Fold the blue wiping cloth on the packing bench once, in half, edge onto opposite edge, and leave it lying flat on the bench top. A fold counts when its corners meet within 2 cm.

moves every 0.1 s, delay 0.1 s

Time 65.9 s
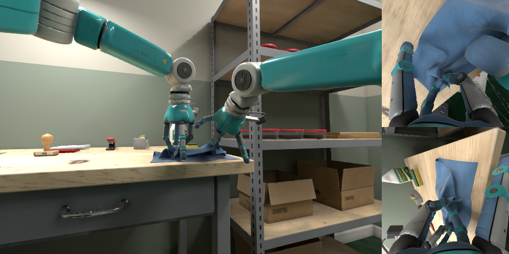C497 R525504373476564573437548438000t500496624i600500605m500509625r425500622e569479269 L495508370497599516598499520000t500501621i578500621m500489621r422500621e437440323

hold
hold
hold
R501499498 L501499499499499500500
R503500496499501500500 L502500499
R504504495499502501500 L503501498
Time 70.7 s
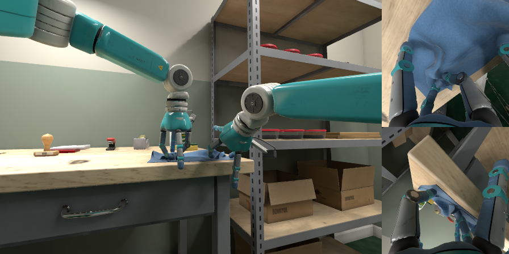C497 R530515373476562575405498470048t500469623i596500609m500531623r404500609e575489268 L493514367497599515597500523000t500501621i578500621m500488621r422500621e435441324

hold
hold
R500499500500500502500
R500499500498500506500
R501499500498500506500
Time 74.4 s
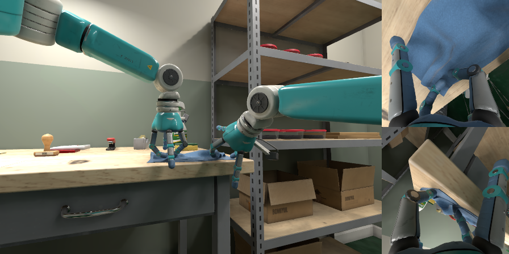C497 R531515373472561574405492470048t500470623i596500609m500531623r404500609e575490268 L487514366497599515597499523003t500512615i589500615m500496611r408500613e429441323

L497499499i508500493
L498501499t500509502
Lm500490503
Lm500488503
Lt500507501m500487503
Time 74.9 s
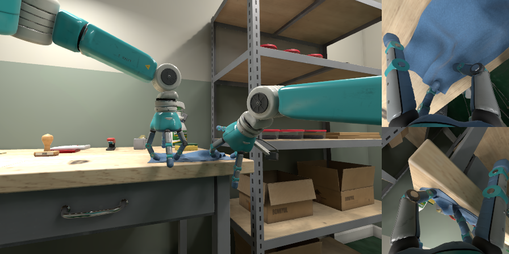C497 R531515373472561574405492470048t500469623i596500609m500531623r404500609e575490268 L486514366498599516597498523039t500529622i595500610m500477621r404500608e428441323

Lm500486503
Lm500485503
Lm500485503
Lm500486503
Lm500486503
hold
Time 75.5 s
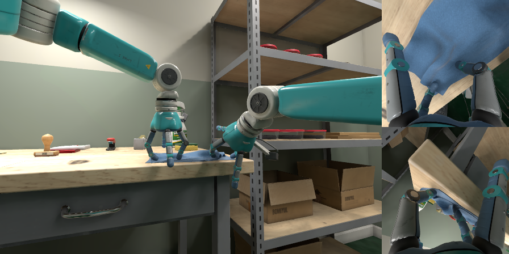C497 R531515373472561574405492470048t500469623i596500609m500531623r404500609e575490268 L487514366498599516597499523050t500534623i595500610m500471622r404500608e428441323

L496502500500500499500t500499501m500486504
L494501500500500497500t500499500
Rt500498501 L492501500t500498500
L491502501t500498500
L491503501
L492502501t500499500
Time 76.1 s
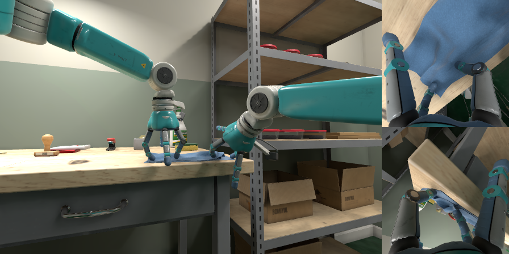C497 R531515373472561574405492470048t500469623i596500609m500531623r404500609e575490268 L484513366500599516597496523050t500532623i595500609m500468623r404500608e424441322

L494502501
hold
Lm500490502
hold
Rt500496501m500502500 Lt500502500m500488502
R501498499t500495501 L498500500
R503493497t500494501 L498497500m500488501
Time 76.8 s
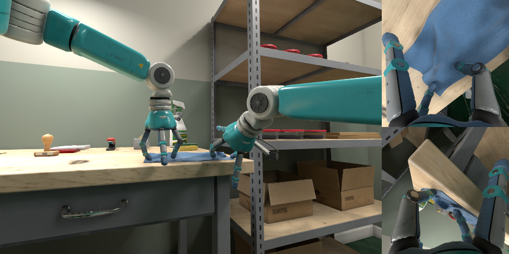C497 R531515373472561574405492470048t500469623i596500609m500531623r404500609e575490268 L483513366500599516597496523051t500531623i595500609m500467624r404500608e424441322

R508484493t500495500 L500492500m500490501
R513475488t500500499 L504485500m500495500
R521470484t500502499 L512479502500500500500m500504499
R527470481 L520478504m500509498
R530472479 L528481506499500501500m500509498
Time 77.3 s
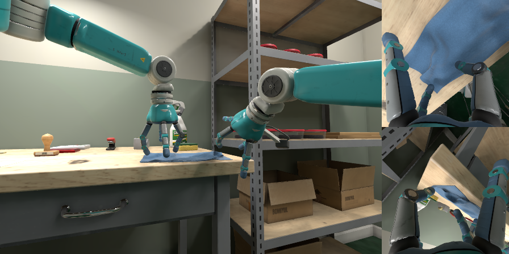C497 R538504368472561574405492471054t500466623i596500609m500533624r404500609e588487265 L486506367500599516597497523061t500533623i595500609m500459625r404500608e428439322

R532474477t500501500 L533485508499500501500
R533476477 L536490509499500501500
R534478477 L537495509499500501500
R532480479 L538500508m500501500
R529483481 L537503508499500500500
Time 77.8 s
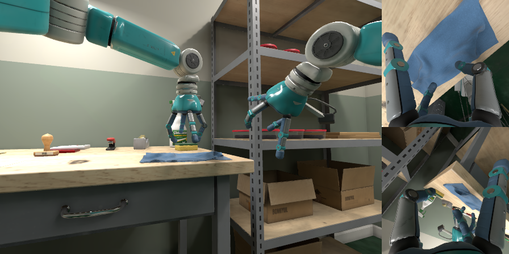C497 R556492356472561574405491471053t500467623i596500609m500533624r404500609e606484257 L504501372498599513597499523054t500533623i596500609m500466623r404500608e449442324

R521488486 L531505508499500500500
R513492491 L524506506
R505496495 L516506504
L510504502
hold
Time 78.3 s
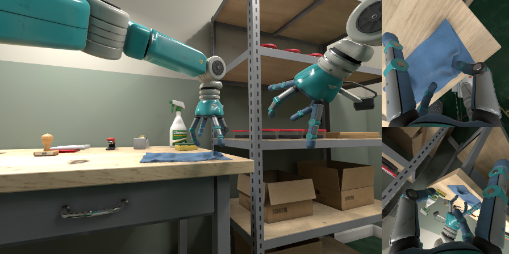C497 R564488350472562574405491471053t500467623i596500609m500533624r404500609e611484253 L518505376497599512597500523053t500533623i596500609m500467623r404500608e463449325

R499498500 L501499499
hold
hold
L497502496499496500500
L495505492498491500500e497496500
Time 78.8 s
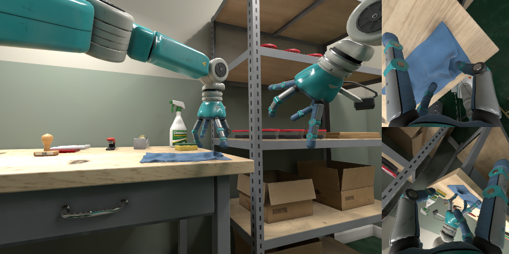C497 R564488351472562573405491471053t500467623i596500609m500533624r404500609e611484253 L519505375498599512597500524053t500533623i596500609m500467623r404500608e463449325

L495508490499489500500
L496509491500489500500
L496510495500491500500
L496508498500494500500
L496507499500496500500
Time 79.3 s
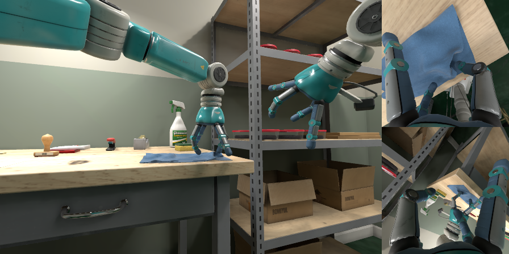C497 R564488351472562573405491471053t500467623i596500609m500533624r404500609e611484253 L517510372496599510592500540053t500533623i596500609m500467623r404500608e461448325

L496505500
L497502500500499500500
hold
hold
hold
hold
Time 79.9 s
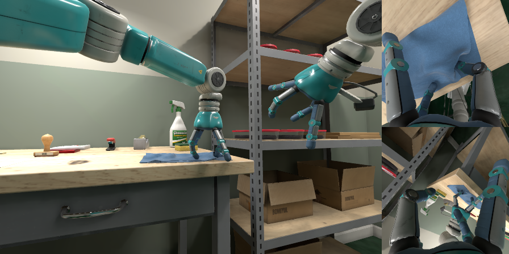C497 R564488351472562573405491471053t500467623i596500609m500533624r404500609e611484253 L516513372495599510590500543053t500533623i596500609m500467623r404500608e460449325

L499499500
L499500500499499499500
L498501500
L499502500
L499502499
L499502499
hold
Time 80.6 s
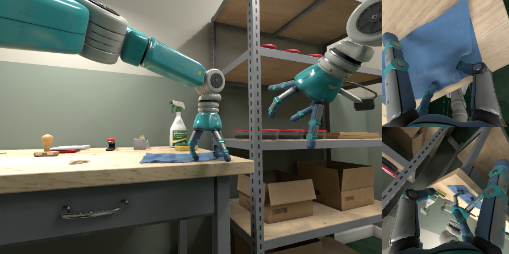C497 R564488351472562574405491471053t500467623i596500609m500533624r404500609e611484253 L515514372496600509590500544052t500533623i596500609m500468622r404500608e460449326

L500502500m500499501
hold
hold
L498501500501500500500
L498499500m500499502
L496499501500498501500
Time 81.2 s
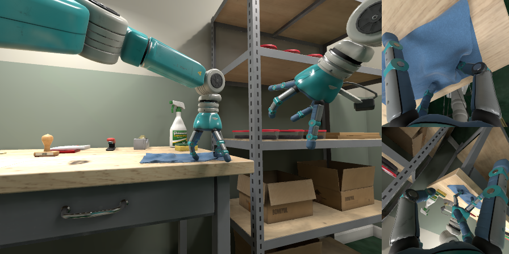C497 R564488351472562574405491471053t500467623i596500609m500533624r404500609e611484253 L515513372496599509590500544052t500533623i596500609m500467622r404500608e460449326

L495500502500497501500
L497501501500498501500m500498501
L498503500500499501500m500497501
L499503500499500501500
Lm500496501
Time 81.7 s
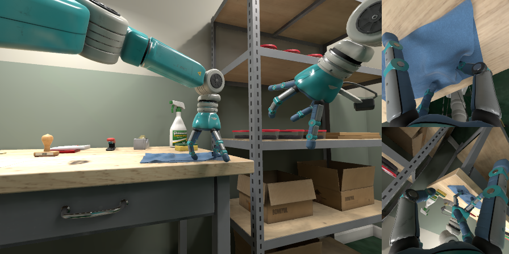C497 R564488351472562574405491471053t500467623i596500609m500533624r404500609e611484253 L514513373494599509588501547051t500533623i596500609m500468623r404500608e460449326

hold
Li501500499m500496500
Lt500504500m500492500
L500502499500502501500t500507500m500489500
L501502499500505501500t500508500m500489500
L503502498500507501500t500508500m500490500
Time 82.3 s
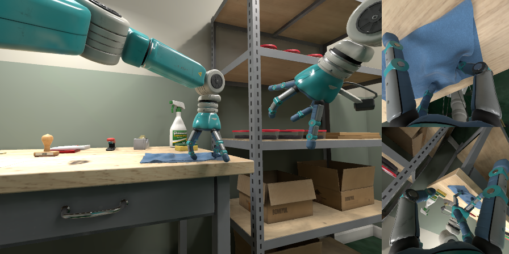C497 R564488351472562573405491471053t500467623i596500609m500533624r404500609e611484253 L514513373493599508589502546056t500534623i595500609m500465623r404500608e461450326

L503502498500507500500
L503502498500505500500t500506500
L502502498500503500500t500498500i501500499m500504500
L501502499500502500500t500489499i499500501m500516498r504500503
L500502499t500481496i497500503m500527493r505500504
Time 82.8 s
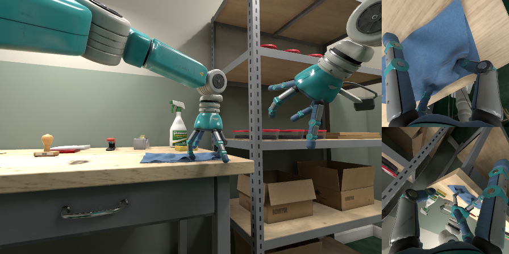C497 R564488351472562574405491471053t500467623i596500609m500533624r404500609e611484253 L515514373494599509593502538070t500540622i595500610m500457623r404500608e461450326

Lt500479494i494500504m500530490r505500504
Lt500487497i493500505m500518495r505500504
Lt500495501i495500504m500505501r505500504
Lt500501503i494500504m500496505r506500504
Lm500495505r506500504
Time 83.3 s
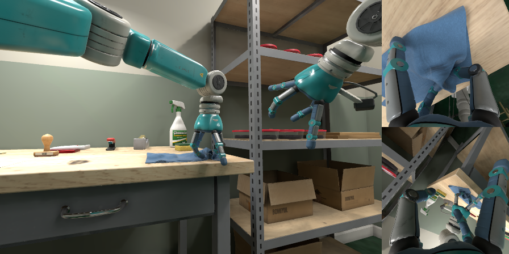C497 R564488351472562573405491471053t500467623i596500609m500533624r404500609e611484253 L516514373494599509593502537020t500518618i588500615m500485616r410500614e461450326

Lt500501502i497500502r506500504
Lt500499502i498500501
Li500500499r501500500
Lt500501501i501500499m500498501r498500498
L497500498t500505502i505500497m500495502r494500496
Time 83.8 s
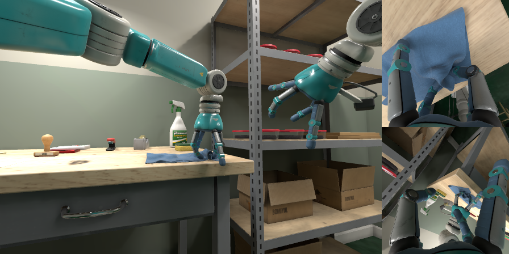C497 R564488351472562574405491471053t500467623i596500609m500533624r404500609e611484253 L516514373494599509593502537023t500517621i583500618m500481621r418500618e461450326

L495499498t500512502i509500494m500489502r490500493
L495498498t500515502i511500492m500486502r489500492
L495498498t500514501m500487501r491500493
Lt500512501m500489501r495500496
L498499499t500508500m500492500
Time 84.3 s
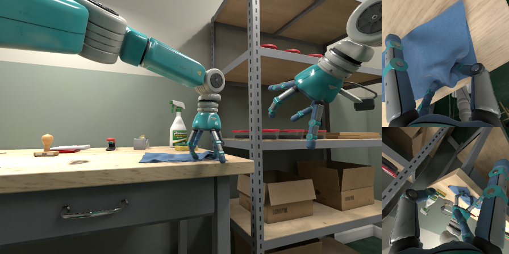C497 R564488351472562573405491471053t500467623i596500609m500533624r404500609e611484253 L514513372494599509593502537050t500532623i595500610m500469623r405500609e459449326

Lt500506500m500494500
hold
Lt500497500m500504500
Lt500489498i498500501m500515497r503500503
Lt500486497i497500502m500519495
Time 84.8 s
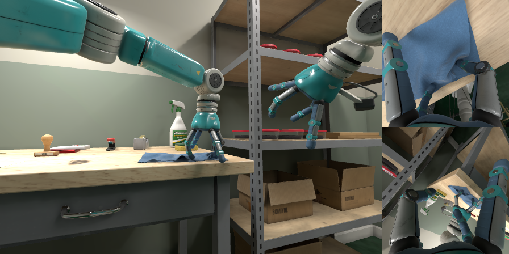C497 R564488351472562573405491471053t500467623i596500609m500533624r404500609e611484253 L514513372494599509593502537058t500536623i596500609m500465623r404500609e459449326

L502499499500502500500t500496499i499500501m500508498r502500502
L504498499500504500500t500515502i502500499m500485503r500500499
L504498499500505500500t500526503i503500498m500470504r498500498
L503498499500505500500t500523501m500472502r497500497
L503499499500504500500t500517500m500481500
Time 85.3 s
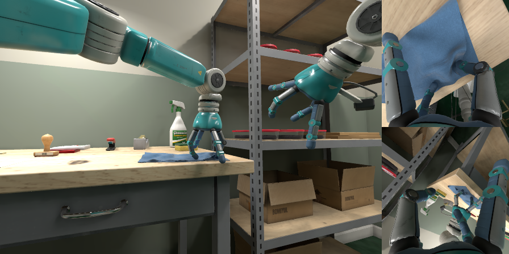C497 R564488351472562573405491471053t500467623i596500609m500533624r404500609e611484253 L515513372494599509595502531071t500544624i596500609m500460624r406500610e460449326

L503500499500503500500t500510499m500487499
L504499499500503500500t500503500m500491499
L503498499500503500500t500499500
L503499499500503500500t500497500m500497499
L503499499500503499500t500498500m500502500
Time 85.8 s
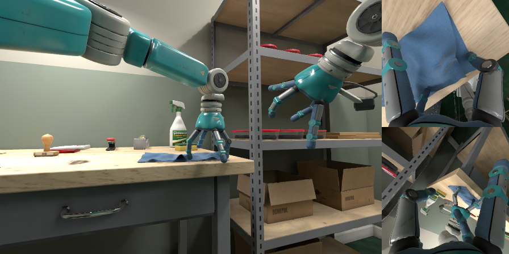C497 R564488351472562573405491471053t500467623i596500609m500533624r404500609e611484253 L517513372495599509597503526100t500555623i596500608m500442623r404500608e462450326

L502500499t500495500m500506501r501500501
L501500499500501500500t500492500i498500502m500512501r502500502
Lt500488500i495500504m500518501r505500504
Lt500489499i494500505m500517500r505500504
Lt500494500i495500504m500511500r505500504
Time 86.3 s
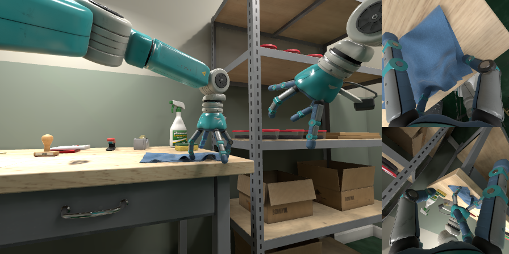C497 R564488351472562574405491471053t500467623i596500609m500533624r404500609e611484253 L518514372495599509597503523084t500547623i595500610m500449623r405500610e462451326

Lt500497500i495500504r505500504
Lt500494500i495500504m500506500r505500504
R499499499 L500499499t500493499m500508499r506500504
R496500500500499500500 L500496499t500484496i499500500m500521495
R493501502500498500500 L499492499t500476492m500534488r504500502
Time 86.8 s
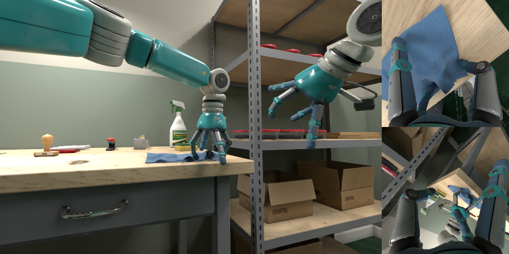C497 R564488351472562574405491471053t500467623i596500609m500533624r404500609e611484253 L518514372495599509597503523063t500537623i588500616m500460623r413500616e462451326

R486502504500496500500 L495483499501500499500t500475490i499500500m500534485r505500503
R478503505500495500500 L490477498t500508504i507500495m500491504r490500493
R477504505500495500500 L485479496500499498500
R487502503 Lr489500492
R496500501 L496497499i504500497r494500495
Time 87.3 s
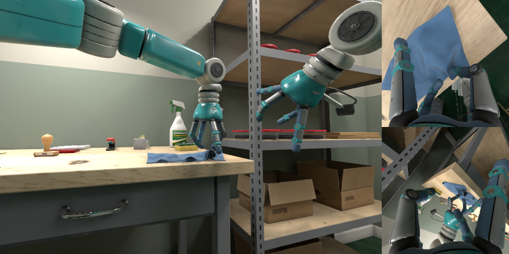C497 R555491353466562571407491464053t500467623i596500609m500533624r404500609e605485257 L514506371497599510597500524042t500529623i590500614m500474622r408500612e456445325

Li503500497
Lt500501499i503500497
Li503500497
R499498499 L499498499i506500495
R495499501 L496496498
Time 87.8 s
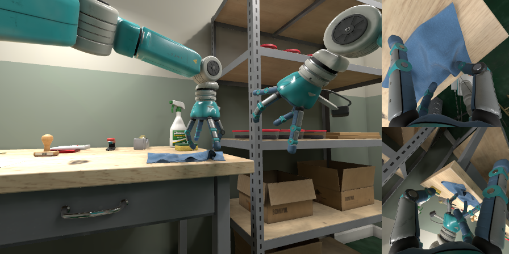C497 R555491353466562571407491464053t500467623i596500609m500533624r404500609e605485257 L514506371497599510597500524052t500533623i591500613m500467623r404500609e456446325

R489500503500499500500 L490494497
R480501505500497500500 L481492495500499499500i502500498
R474504507500495500500 L474492493501499498500
R468507509500493500500 L468494491501498497500
R465509510500492500500 L465497490501498496500
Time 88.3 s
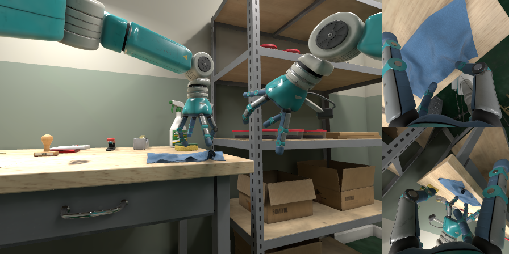C497 R546493356462562569409490459053t500467623i596500609m500533624r404500609e597485261 L505503369499599511597498525052t500533623i596500609m500467623r404500609e443441324

R464511511500490500500 L463502490501497496500
R465513511500490500500 L465506491501497496500
R467515510500490500500 L473510493
R470517509500490500500 L482511495500499498500
R477517507500492500500 L491509497
